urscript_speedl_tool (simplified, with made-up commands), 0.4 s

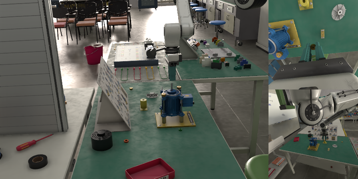R 160 483 1407, 0 100 0, -7 0 100, 18. Base. Camera 1369, -2 36 93, 100 5 0

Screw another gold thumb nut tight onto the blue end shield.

speedl(in_tool([0.108, -0.165, -0.066, 0.00, 0.00, -1.65]), a=5)
rq_move(255)
set_base([0.000, 0.000, 0.000])
